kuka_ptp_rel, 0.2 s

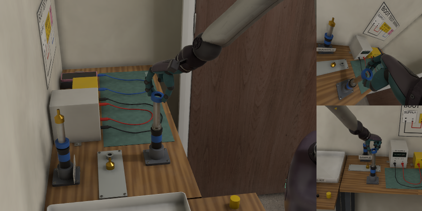R joints 42 31 24 111 18 -7 -32, 578 -161 232, 18 -3 -98, 96 -21 18, 32, tips 16 22 124, 24 69 125, 6 70 125, -10 43 56, -22 42 51. Torso joints 763. Camera 114 805 779, 38 -79 -48, -90 -44 1

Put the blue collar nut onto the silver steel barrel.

PTP_REL {A1 2.25, A2 1.63, A3 2.82, A4 0.25, A5 4.11, A6 -1.67, A7 -5.47}
GRIP(17.4)
